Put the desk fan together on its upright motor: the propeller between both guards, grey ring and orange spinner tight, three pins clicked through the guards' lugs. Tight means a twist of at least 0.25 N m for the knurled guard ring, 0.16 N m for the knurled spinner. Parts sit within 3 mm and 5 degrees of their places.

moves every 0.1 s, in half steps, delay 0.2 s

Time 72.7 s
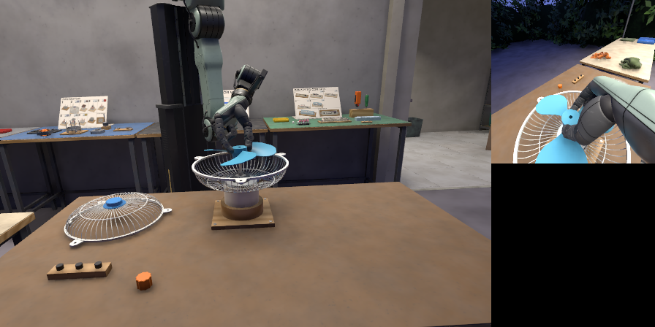C516 R494544444528581448410504457020t520529648i520581650m508554576r486552567e467549550

R500506502
R500506502
R500506500
R500504500
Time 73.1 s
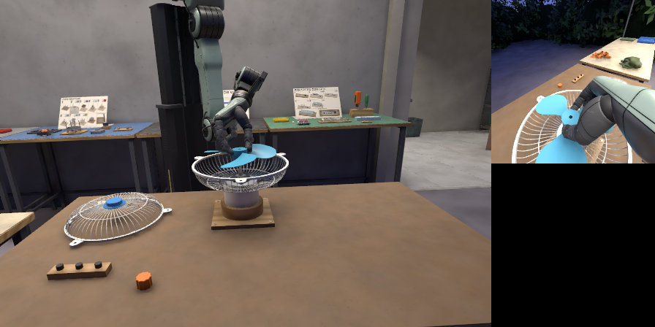C516 R494545444528581448410504458020t521529648i520581650m508554576r486552567e467549551

R500502502
R500504500
R500506500
R500506502
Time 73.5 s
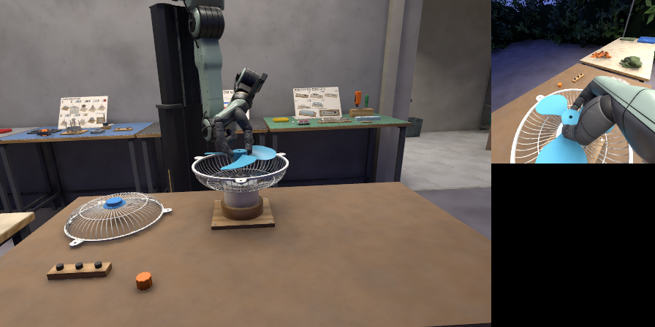C516 R494546444528581448410504458020t521529648i520581650m508554576r486552567e466549551

R500506502
R500506500
R500506500
R500506502
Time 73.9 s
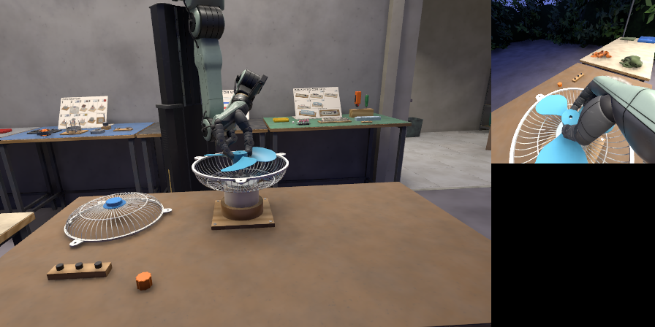C516 R494547444528581448410504458020t521529648i520581650m508554576r486552567e466549552

R500506502
R500506500
R500506500t502522495
R500504502
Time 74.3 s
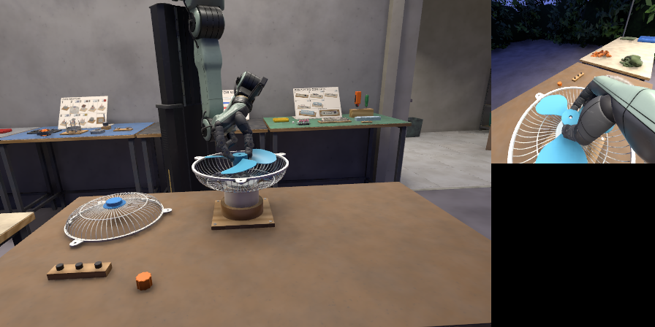C516 R494549444528581448410504458020t521529648i520581650m508554576r486552567e465549553

R500504502
R502506500
R502506500
R500506502
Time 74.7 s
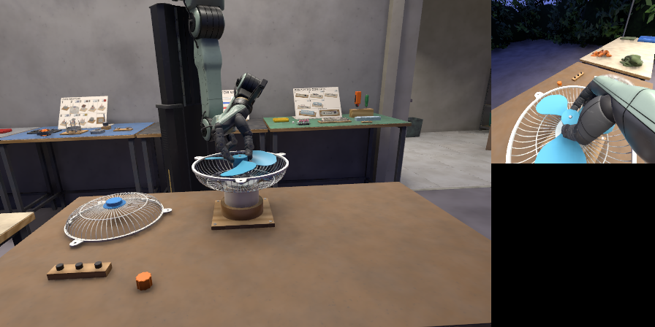C516 R493550444528581448410504458020t521528649i520581650m508554576r486552567e465549553

R500506502
R500506500
R500506500
R500506500
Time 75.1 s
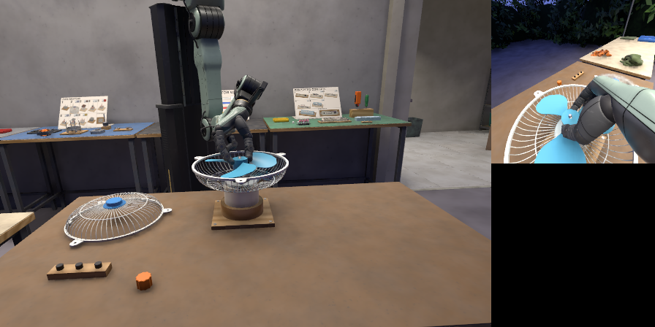C516 R493552444528581448410504458020t521528649i520581650m508554576r486552567e465549554

R500506502
R500506502
R502506500
R502508500
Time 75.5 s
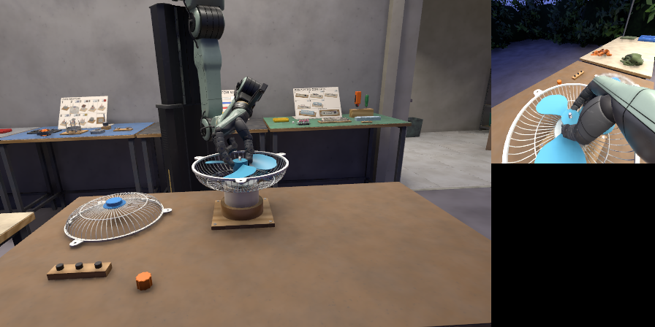C516 R493553444528581448410504458020t521528649i520581650m508554576r486552567e464549555

hold
hold
R502504500
R502502498t499523494
hold
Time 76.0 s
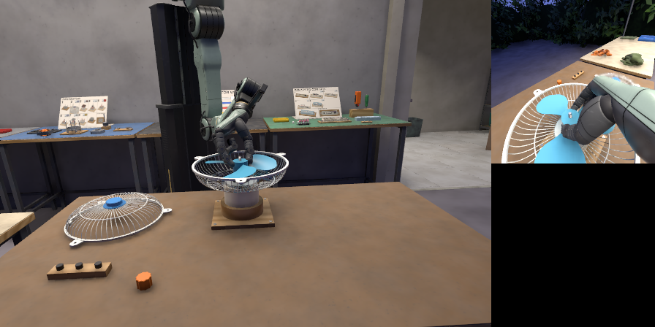C516 R494553444528580448410504457020t522528649i520581650m508554576r486552567e464549555

R500502500
R498500502
hold
R500498502
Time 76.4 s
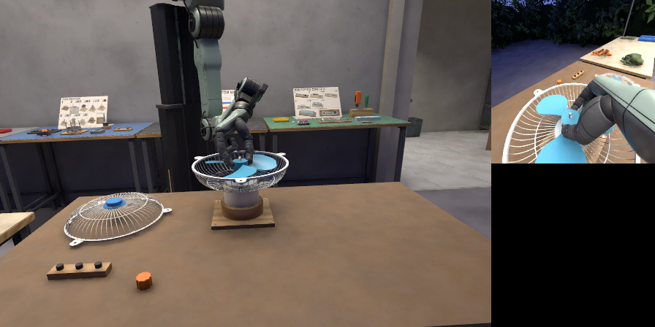C516 R494553444528581448410504458020t521529649i520581650m508554576r486552567e464549555

R499500504
R499502504
R499504504
R500506502
R500508502
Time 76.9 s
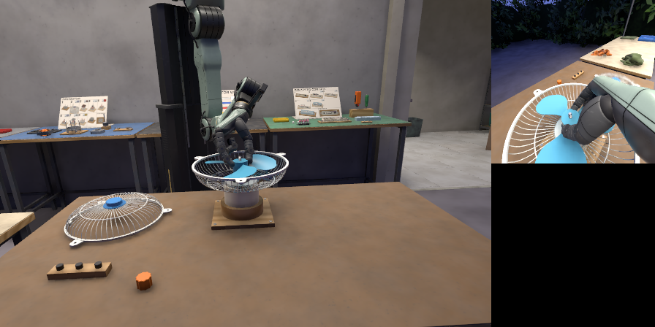C516 R494553444528581448410504457020t521529649i520581650m508554576r486552567e464549555

R500508500
hold
hold
R500506500
R502504502
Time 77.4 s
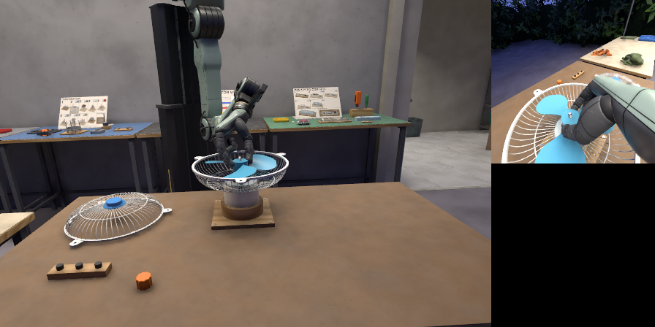C516 R493553444529580448410504457020t521528649i520581650m508554576r486552567e464549555

R502502502
R504502503
R504500501
hold
R502504502
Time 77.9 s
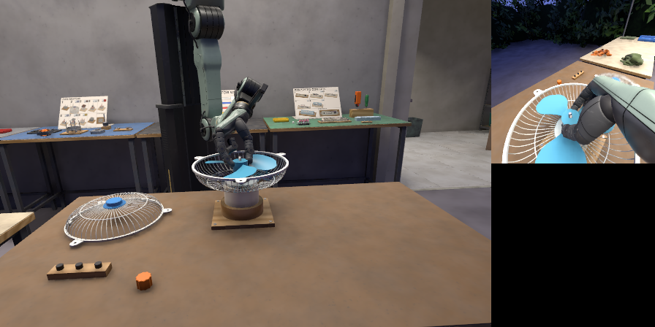C516 R494553444528581448410504458020t521529649i520581650m508554576r486552567e464549555

hold
R500506500
hold
hold
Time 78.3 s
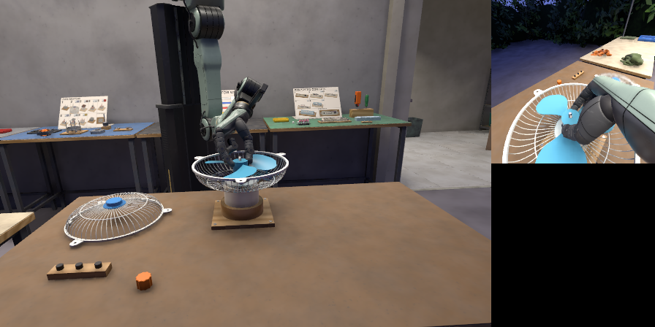C516 R494553444528580448410504458020t521529649i520581650m508554576r486552567e464549555

R502506498
R502504498
R503504496
R501500496
R499500496
hold
